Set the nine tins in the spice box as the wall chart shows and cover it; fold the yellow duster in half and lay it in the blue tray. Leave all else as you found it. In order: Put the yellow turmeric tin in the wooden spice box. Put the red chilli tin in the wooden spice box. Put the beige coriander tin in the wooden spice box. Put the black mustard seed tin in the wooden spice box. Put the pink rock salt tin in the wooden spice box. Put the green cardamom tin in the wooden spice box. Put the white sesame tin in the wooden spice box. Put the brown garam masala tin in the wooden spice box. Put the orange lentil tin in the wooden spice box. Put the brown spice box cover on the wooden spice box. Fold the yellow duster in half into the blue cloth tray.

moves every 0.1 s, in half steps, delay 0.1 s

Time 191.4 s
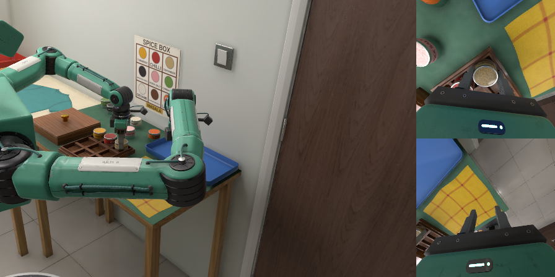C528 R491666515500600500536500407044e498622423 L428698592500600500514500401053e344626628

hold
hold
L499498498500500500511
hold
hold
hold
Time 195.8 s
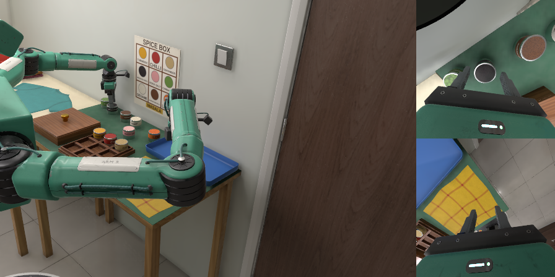C528 R491666515500600500536500407044e498622423 L395696690508600501514500401072e318630630

L499514498500500500460
L499500498500500500460
L501494497502500499490
L500494496502500499490
L498496497500500500490
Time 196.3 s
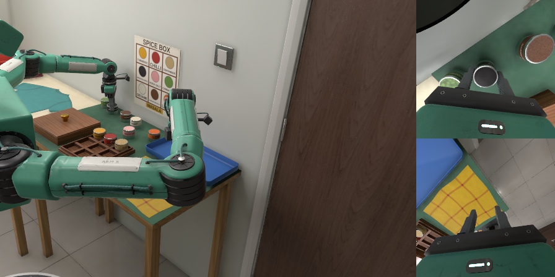C528 R491666515500600500536500407044e498622423 L395699690508600502514500401053e319632630

L499496498
hold
hold
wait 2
L499476498
L501454497
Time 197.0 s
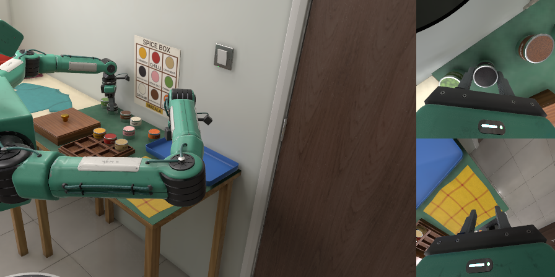C528 R491666515500600500536500407044e498622423 L395699690508600501514500401053e319632630

L499430494e502470499
L498420489
L499434470
L497460448
L494480422
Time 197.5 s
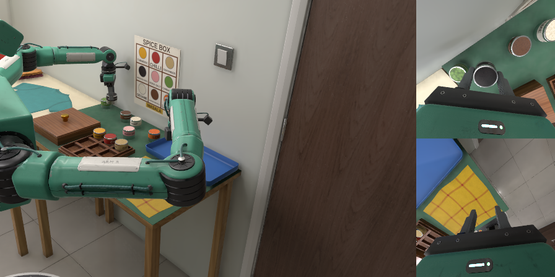C528 R491666515500600500536500407044e498622423 L395684687508600501514500401053e316626630

L493492402
L492496393
L493496390
L493498390e465500493
L494498392e470496492
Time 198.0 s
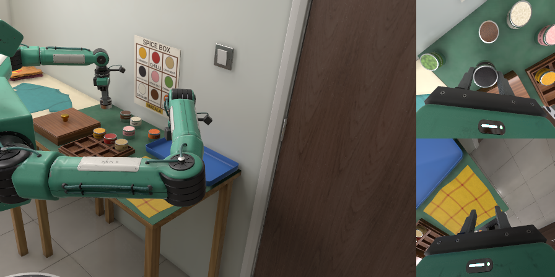C528 R491666515500600500536500407044e498622423 L394682662508600502514501401053e302626628

L493498390e475500494
L492498388e478502494
L491498391e484500496
L493498390e492500498
L493498390
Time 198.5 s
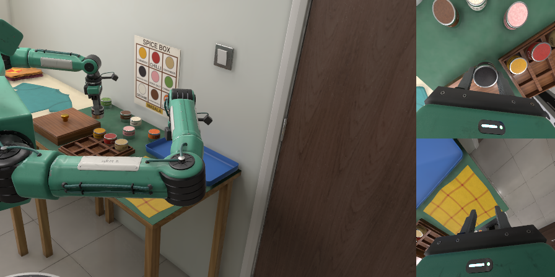C528 R491666515500600500536500407044e499621423 L392682633509600502514501401053e294626626

L493498390
L494500392
L495502401
L495516424
L495530449
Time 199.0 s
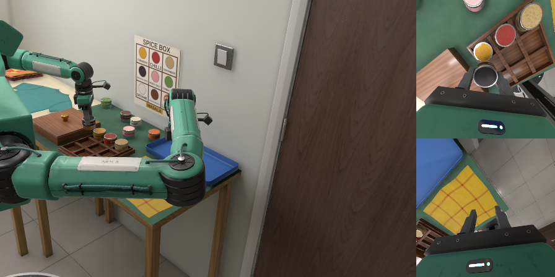C528 R491666515500600500536500407044e499622423 L390682605508600502514501401053e295626626

L498538473e512506505
L498536489e506506503
L498522497e505502501
hold
hold
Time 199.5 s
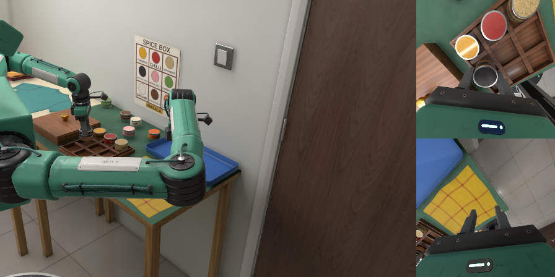C528 R491666515500600500536500407044e499622423 L390691599508600501514500401053e297627627

hold
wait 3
L498498501
hold
hold
hold
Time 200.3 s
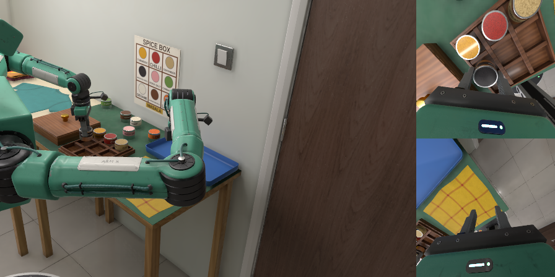C528 R491666515500600500536500407044e499621423 L390691599508600501514500401053e297627627

L500502496
L501506495
L502512496
L501520497
L499524498
L499522498
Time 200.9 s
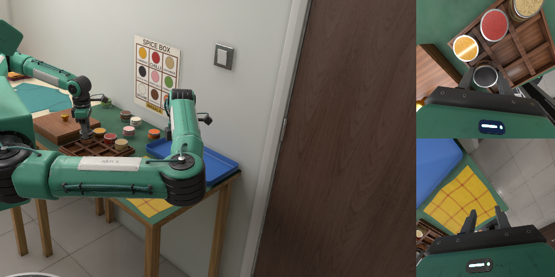C528 R491666515500600500536500407044e499621423 L390694599508600501514500401053e298628627

L498516497
L499510498
hold
hold
L499500498500500500511
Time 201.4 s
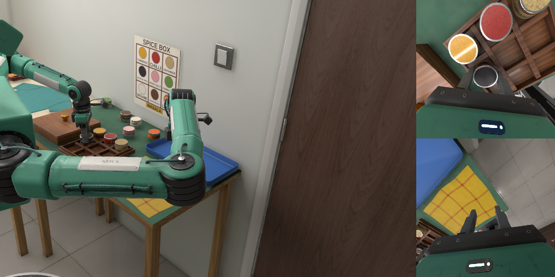C528 R491666515500600500536500407044e499621423 L390698599508600501514500401053e298630627

hold
hold
hold
L501494497
L501478497
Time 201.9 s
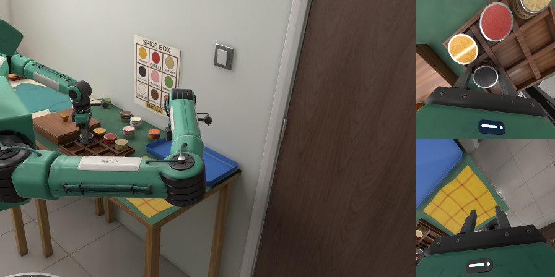C528 R491666515500600500536500407044e499621423 L390699599508600501514500401064e298630627

L502460499500500500509
L511452507
L526456520
L549472536499500503500e546478510
L567490551500500504500
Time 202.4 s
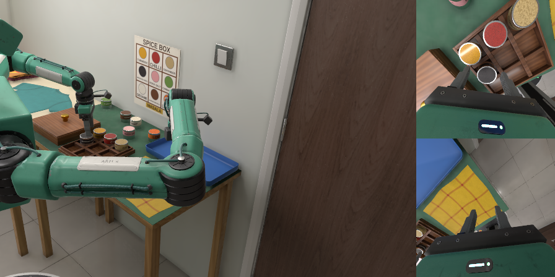C528 R491666515500600500536500407044e499621423 L394689602508600501514500401073e300627627

L579496558500500504500
L581498559499500505500
L582496560500500504500
L581498562500500504500e587492502
L576500557500500504500
